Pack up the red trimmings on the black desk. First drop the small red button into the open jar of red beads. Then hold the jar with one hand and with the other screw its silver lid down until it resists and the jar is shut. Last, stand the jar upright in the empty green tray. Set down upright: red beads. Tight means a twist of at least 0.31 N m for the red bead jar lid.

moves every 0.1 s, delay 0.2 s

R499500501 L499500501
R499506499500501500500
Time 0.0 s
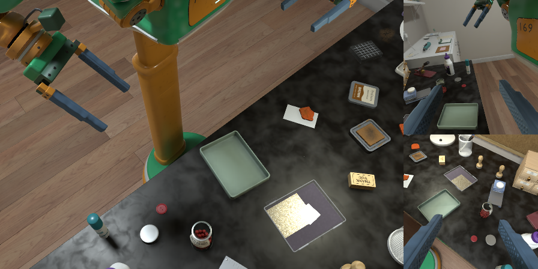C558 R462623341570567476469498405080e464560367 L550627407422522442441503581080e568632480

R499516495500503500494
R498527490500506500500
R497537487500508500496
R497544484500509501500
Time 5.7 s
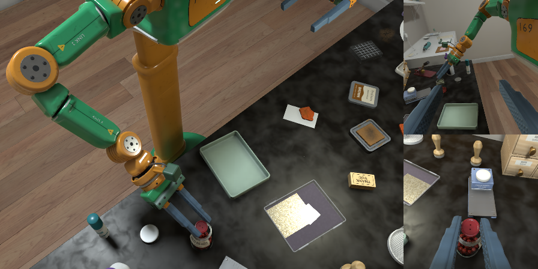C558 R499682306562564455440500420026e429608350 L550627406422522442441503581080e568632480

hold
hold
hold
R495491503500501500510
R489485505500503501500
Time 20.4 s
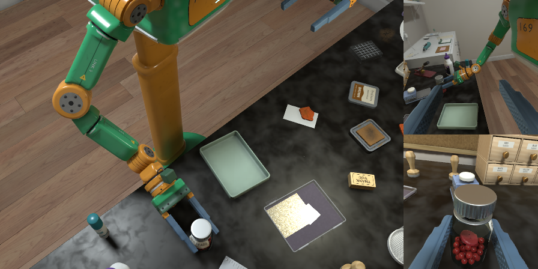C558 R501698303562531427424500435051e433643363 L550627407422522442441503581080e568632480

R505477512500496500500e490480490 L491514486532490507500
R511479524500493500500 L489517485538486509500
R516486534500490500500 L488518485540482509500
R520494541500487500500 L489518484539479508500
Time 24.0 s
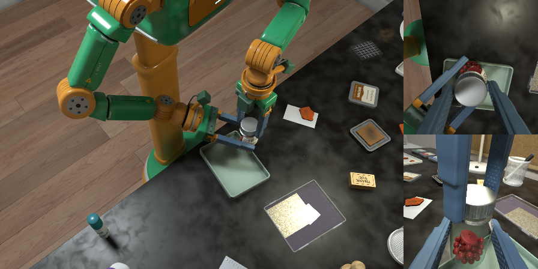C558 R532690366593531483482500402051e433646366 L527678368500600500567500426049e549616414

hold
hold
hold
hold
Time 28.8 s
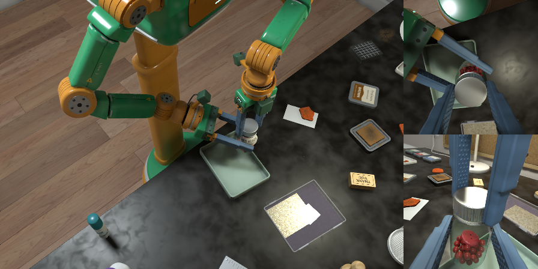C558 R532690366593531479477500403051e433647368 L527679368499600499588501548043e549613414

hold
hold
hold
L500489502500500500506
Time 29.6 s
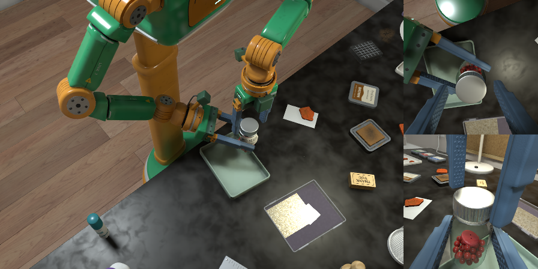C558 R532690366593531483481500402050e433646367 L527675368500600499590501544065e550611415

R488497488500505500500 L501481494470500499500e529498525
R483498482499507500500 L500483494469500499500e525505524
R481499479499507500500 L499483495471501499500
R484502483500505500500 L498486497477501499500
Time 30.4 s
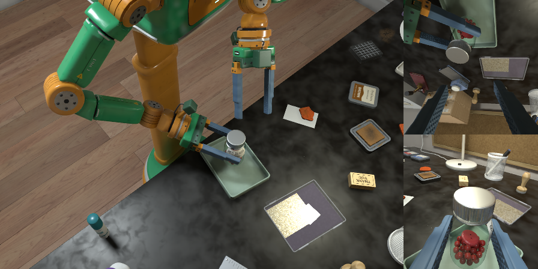C558 R523690356591531474472500404050e429640364 L527659364504576435590525535065e567609431

hold
R500499502
hold
hold
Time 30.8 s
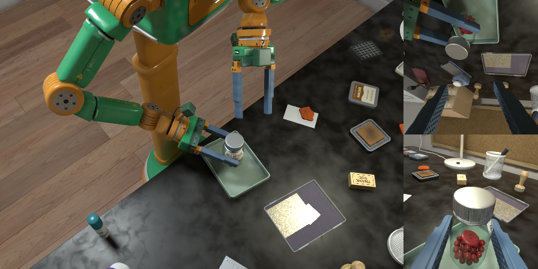C558 R522690355591531473472500404050e429640364 L527658363503574433590527534065e568610431

R500507501
R500514501
R500515501
R499513501500501501500
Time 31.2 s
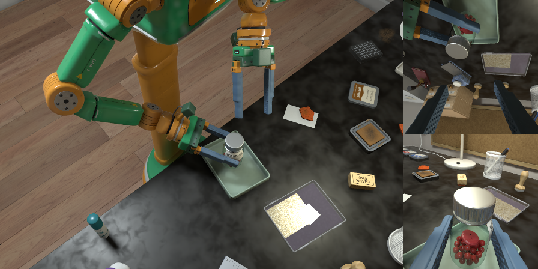C558 R522691355591531473472500404050e429640365 L527658363503574433590526534065e568610431

R499510501
R500506501 L500499502
R500503501
R500501502500500500517
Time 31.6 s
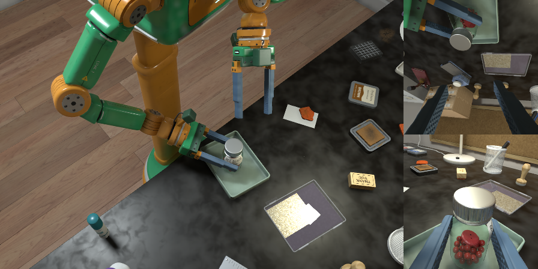C558 R522697355591531473471500404050e431644366 L527658363503574433590526534065e568610431

hold
hold
L500500501
hold
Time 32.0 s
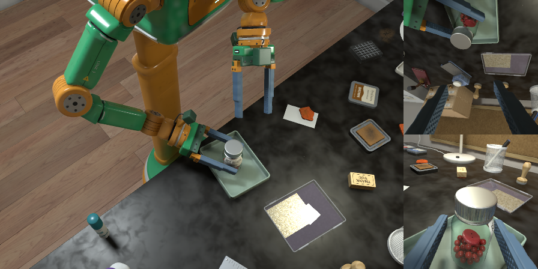C558 R522698355591531473471500404067e431644366 L527658363503574433590526534065e568609431

hold
R492496503500500500507
R484491506500500500510
R477485508
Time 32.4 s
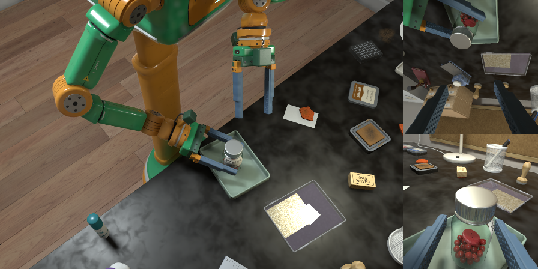C558 R522698355591531473471500404067e431644366 L527658363503574433590526534065e568609431

R474480509
R473477510
R475477509
R481482507
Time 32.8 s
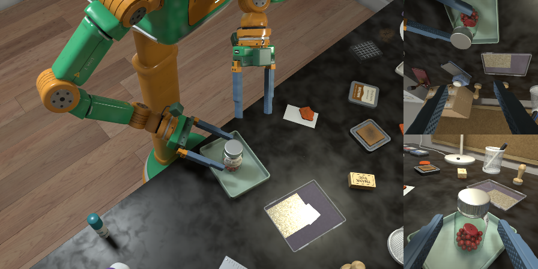C558 R513692358591531473471500404077e426636364 L527658363503574433590526534065e568609431

R488488505
R494493503
hold
hold
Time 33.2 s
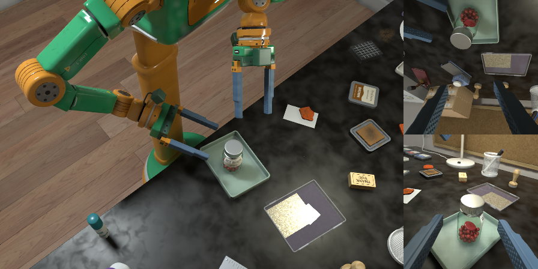C558 R505685360591532473471500404077e423627360 L527658363503574433590526534065e568610431

hold
hold
hold
R500500502
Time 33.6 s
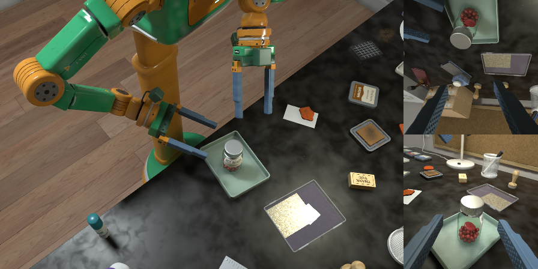C558 R504684361591531473471500404077e423626360 L527658363503574433590526534065e568609431

hold
hold
hold
hold
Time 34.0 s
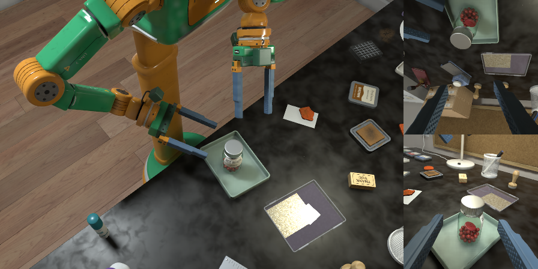C558 R504684361591531473471500404077e423626360 L527658363503574433590526534065e568609431

hold
hold
hold
hold
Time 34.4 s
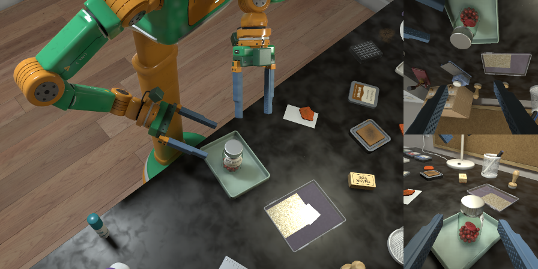C558 R504684361591531473471500404077e423626360 L527658363503574433590526534065e568609431

hold
hold
hold
hold
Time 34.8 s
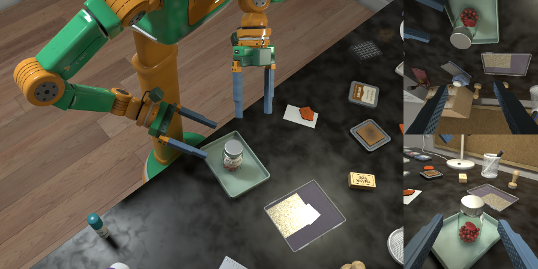C558 R504684361591531473471500404077e423626360 L527658363503574433590526534065e568609431

hold
hold
hold
hold
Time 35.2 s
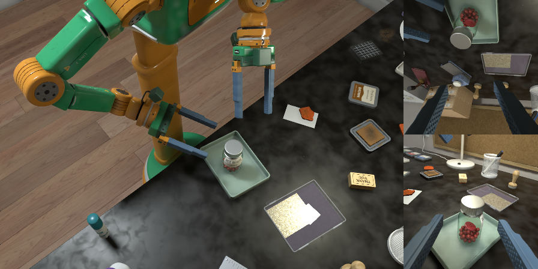C558 R504684361591531473471500404077e423626360 L527658363503574433590526534065e568609431

hold
hold
hold
hold
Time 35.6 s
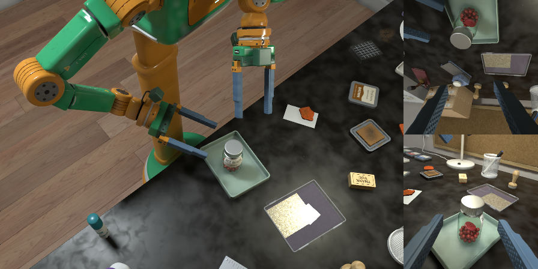C558 R504684361591531473471500404077e423626360 L527658363503574433590526534065e568609431

done
